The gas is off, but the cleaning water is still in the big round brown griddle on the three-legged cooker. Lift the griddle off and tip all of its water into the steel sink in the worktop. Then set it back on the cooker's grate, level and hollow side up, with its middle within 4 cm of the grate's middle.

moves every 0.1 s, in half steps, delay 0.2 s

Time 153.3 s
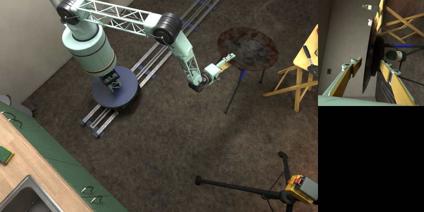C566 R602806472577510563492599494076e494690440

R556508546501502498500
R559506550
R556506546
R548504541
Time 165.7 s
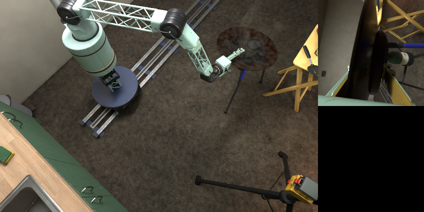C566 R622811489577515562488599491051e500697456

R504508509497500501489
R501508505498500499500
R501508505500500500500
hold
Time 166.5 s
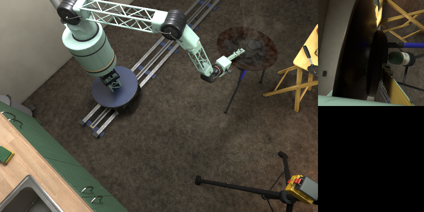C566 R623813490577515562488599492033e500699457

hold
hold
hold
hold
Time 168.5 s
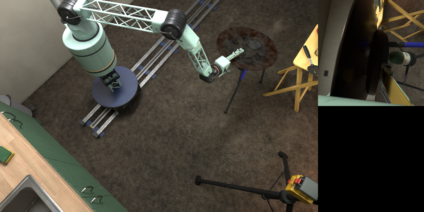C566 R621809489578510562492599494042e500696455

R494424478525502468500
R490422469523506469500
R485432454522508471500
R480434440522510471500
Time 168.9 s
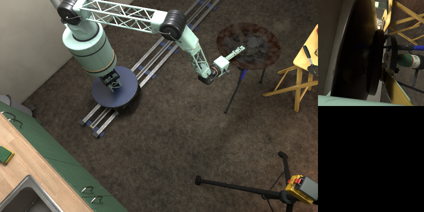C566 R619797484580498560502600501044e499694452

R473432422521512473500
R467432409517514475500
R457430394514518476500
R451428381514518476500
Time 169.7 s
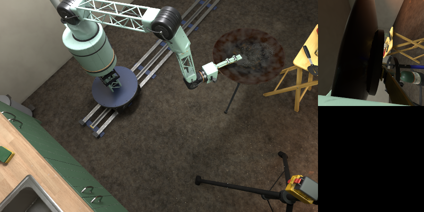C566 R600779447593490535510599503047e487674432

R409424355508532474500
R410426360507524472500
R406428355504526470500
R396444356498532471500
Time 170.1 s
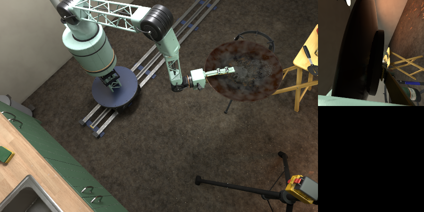C566 R580769416599490507510600500049e476659420

R387446360499536474500
R389430369499534474500
R390422371497530473500
R384426368493532473500
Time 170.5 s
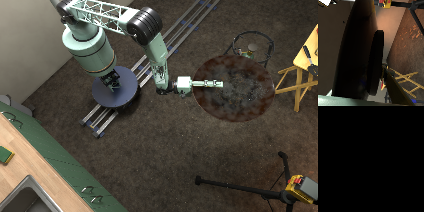C566 R556762387597490480509599495049e465650410

R376456371493534473500
R371462376493534473500
R371442379490534473500
R367434379489538475500
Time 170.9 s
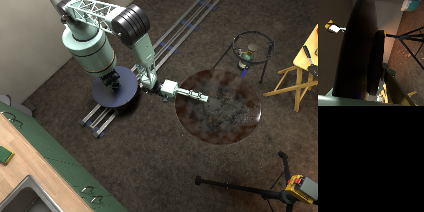C566 R530753362588490454508599493051e453643401

R362438383486538476500
R359456388486538476500
R354474392485540478500
R351460395484540479500
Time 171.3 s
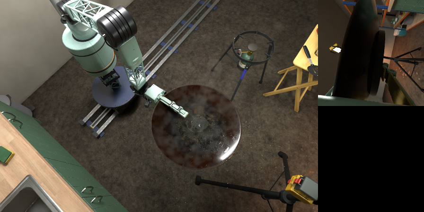C566 R501746338571490430505599491055e442636394

R349462398483540481500
R345458401481542482500
R341470408479542485500
R341478412478542487500
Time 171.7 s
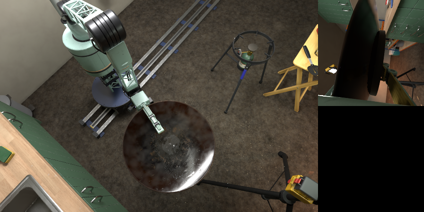C566 R469743318545490411503600491060e432633389

R336476416478542487500
R334478420477542489500
R331478428475540490500
R330478434476540493500
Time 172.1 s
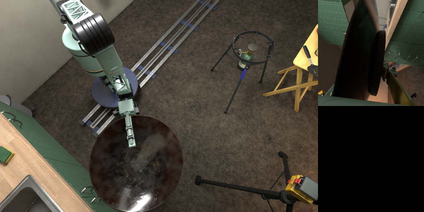C566 R435743301513490401499600490062e423632383

R335480441475538495500
R345478449474534497500
R357480459475530499500
R371478467477528503500
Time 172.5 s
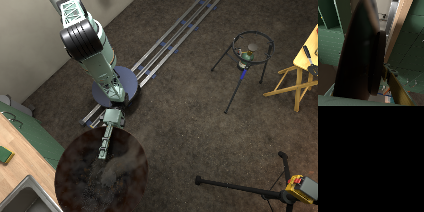C566 R396743288478490403497599490064e411633376

R391480474478524506500
R408480479478520506500
R428484484481512505500
R441488486486508504500
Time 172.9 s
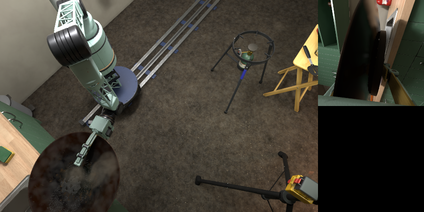C566 R374743283459491409496600492065e403633372

R458494489491506504500
R473496491494504503500
R487500495495504501500
R494502494497500498500
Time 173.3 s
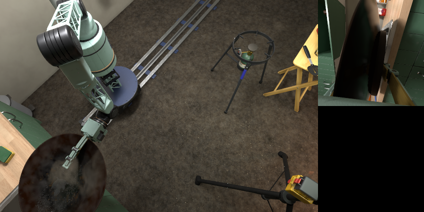C566 R363745282453499412499600499066e397628373

R499504495498496499500
R497522494501496498500
R498510496505498499500
R501504498506498497500
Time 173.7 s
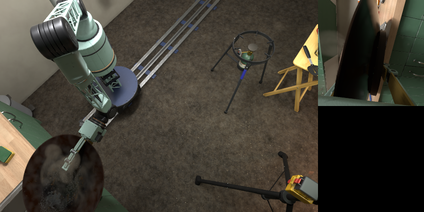C566 R362749281452511413506599510053e395623375

R500500500506498497500
R501510503507498495500
R502504501506498497500
R502498501504498498500
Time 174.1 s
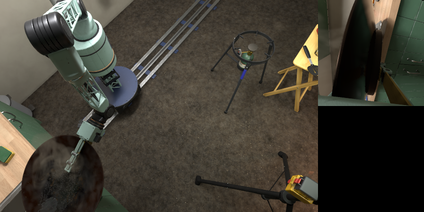C566 R362752280453520414510598518028e393619376

hold
hold
hold
hold
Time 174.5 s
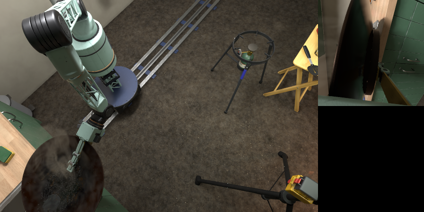C566 R362754280453524415512597521019e393618377

hold
hold
hold
hold
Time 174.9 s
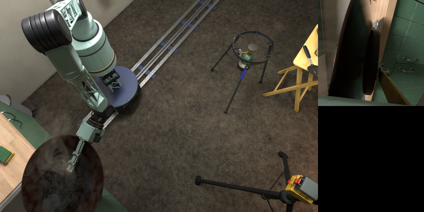C566 R362754280453525415512597521019e393618377

hold
hold
hold
hold
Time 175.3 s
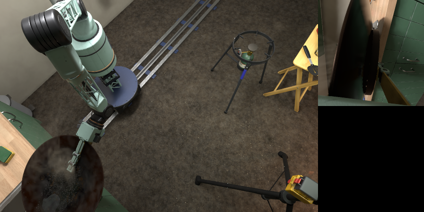C566 R362754280453525415512597521019e393617377

hold
hold
hold
hold
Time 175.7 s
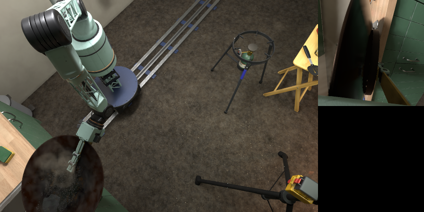C566 R362754280453525415512597521019e393617377

hold
hold
R500490500499500502500
R500486500500500500500
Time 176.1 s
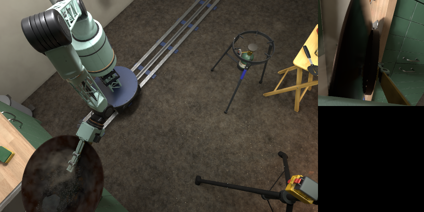C566 R362754280453525415512597521019e393617377

R498482499501498498500
R498476499502498497500
R498472496506498497500
R499470495509500496500
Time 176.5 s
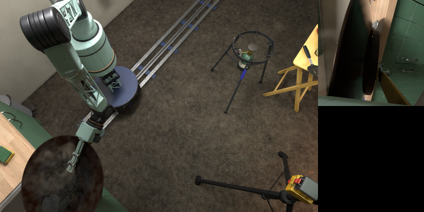C566 R362752280454528416514596524018e391614379

R494472494510500494500
R492472493511498493500
R493468492512498491500
R493464489515500490500
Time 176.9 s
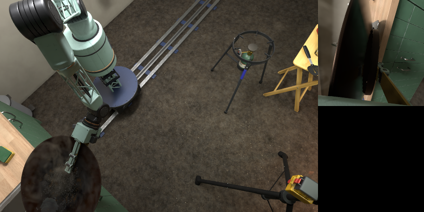C566 R361748279455536418517593532017e387605384

R493464489515500490500
R493464489517500491500
R493466489518498489500
R494466487515498490500
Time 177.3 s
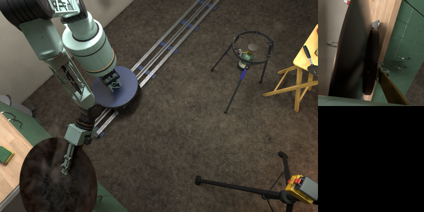C566 R359743276457547423522588541017e381595390

R492466486512500491500
R494468487512500491500
R494470487511500493500
R494474490508498493500
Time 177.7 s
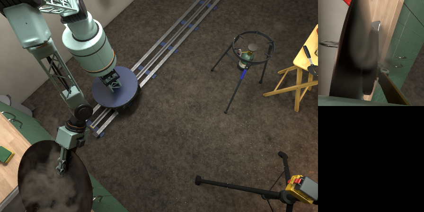C566 R358737273460557428527582550016e375588395

R496478491507498495500
R493478492505498496500
R496482495504500498500
R500484500504500498500
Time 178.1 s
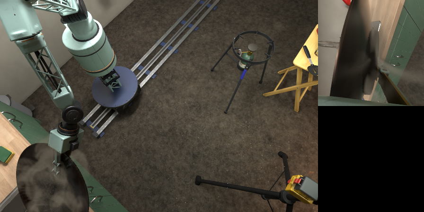C566 R356734270462563432530578555017e372585397

hold
hold
hold
hold
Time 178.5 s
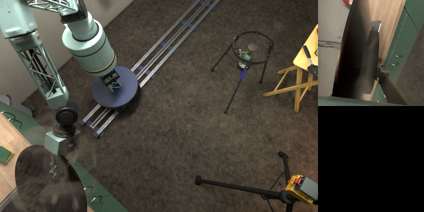C566 R356732270464565433531576557017e371585398

hold
R501490503
hold
hold
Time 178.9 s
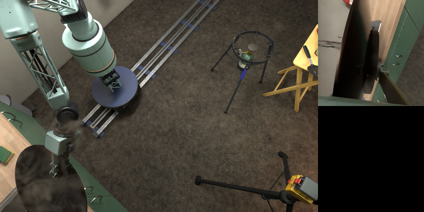C566 R356733270464565433531576557017e371585398

hold
hold
hold
hold
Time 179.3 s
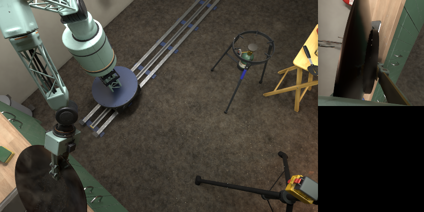C566 R356732270464565433531576557017e371585398

hold
hold
hold
hold
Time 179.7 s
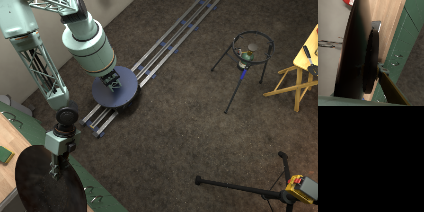C566 R356732270463565433531576557017e371585398

hold
hold
hold
hold
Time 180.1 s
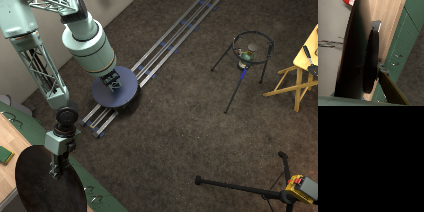C566 R356732270464565433532576557017e371585398

hold
hold
hold
hold
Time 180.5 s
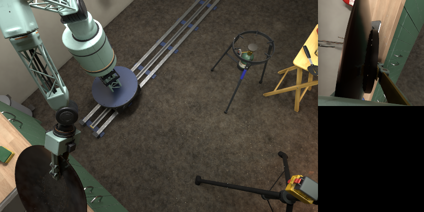C566 R356732270464565433531576557017e371585398

hold
hold
hold
hold
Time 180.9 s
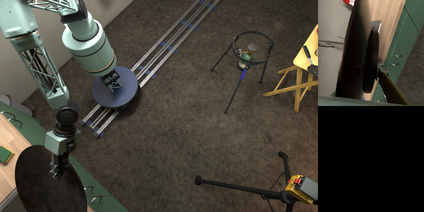C566 R356732270464565433531576557017e371585398

hold
hold
hold
hold
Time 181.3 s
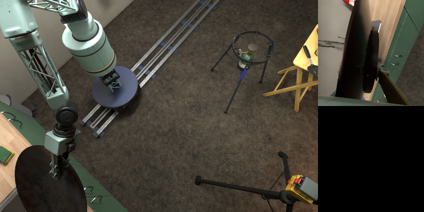C566 R356732270464565433531576557017e371584398

hold
hold
hold
hold
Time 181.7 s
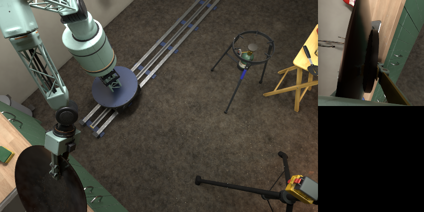C566 R356732270464565433532576557017e371584398

hold
hold
hold
hold
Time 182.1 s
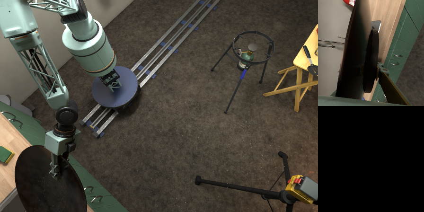C566 R356732270464565433531576557017e371584398

hold
hold
hold
hold
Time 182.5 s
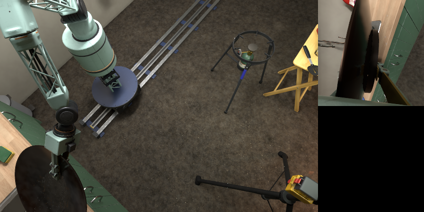C566 R356732270464565433531576557017e371585398

hold
hold
hold
hold
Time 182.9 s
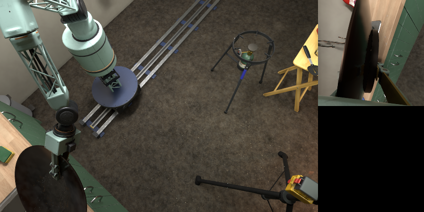C566 R356732270464565433531576557017e371584398

hold
hold
hold
hold
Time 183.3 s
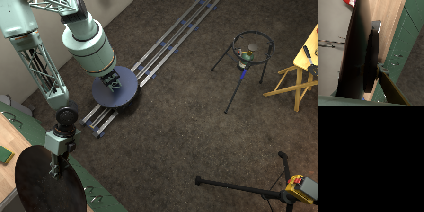C566 R356732270464565433531576557017e371584398

hold
hold
hold
hold
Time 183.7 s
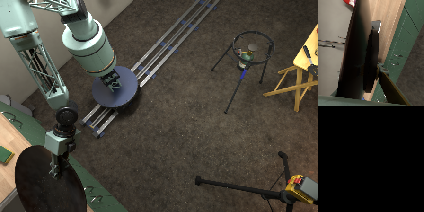C566 R356732270464565433531576557017e371584398

hold
hold
hold
hold
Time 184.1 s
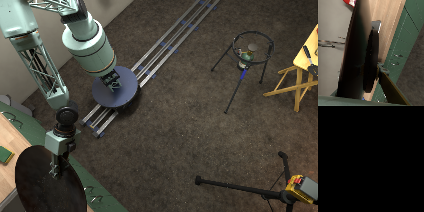C566 R356732270464565433531576557017e371585398

hold
hold
R500496504499500502500
R500500507498500503500
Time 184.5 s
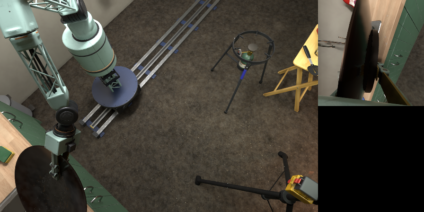C566 R356732270464565433532576557017e371584398

R503506511495500504500
R504510514493500505500
R505514515491500508500
R506518517491500508500
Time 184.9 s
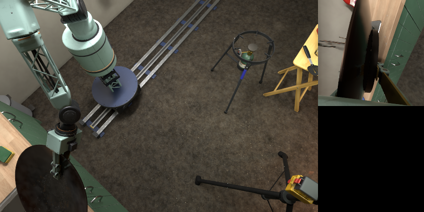C566 R357734271463562431530579554017e373586397

R504526516488502509500
R504528516488502509500
R507528516487502511500
R507528516487500511500
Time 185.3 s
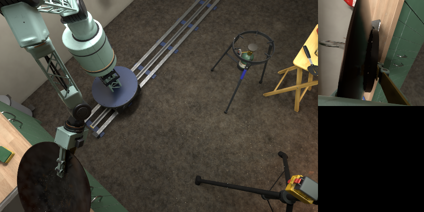C566 R358739274460552425526585545017e378593392

R507530516485500510500
R506528513485500510500
R506526510485502510500
R505522507485502510500
